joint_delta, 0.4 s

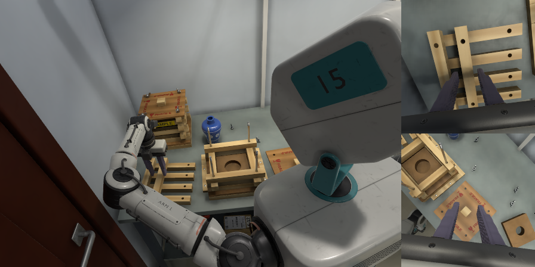R joints 124 61 -80 125 -70 96 -131, 378 -207 270, 36 13 -92, 34 -94 0, 40. L joints 111 40 -121 67 112 -81 -7, 570 339 76, 0 0 -100, -46 -89 0, 42. Torso joints 273. Base. Camera -154 321 846, 73 -19 -66, -37 -92 -14

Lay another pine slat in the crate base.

L493497482502506523497500 B500500500
